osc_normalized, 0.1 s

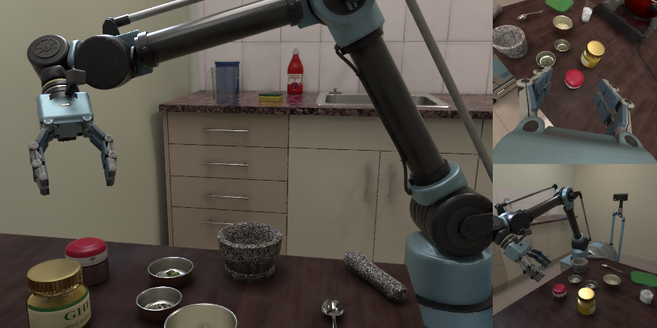R 916 274 951, -42 59 -69, 82 57 -1, 90. Camera 539 961 1159, 14 -96 -25, -99 -15 0

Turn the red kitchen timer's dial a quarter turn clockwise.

[-0.004, 0.018, -0.033, 0.001, -0.005, 0.056, -0.50]
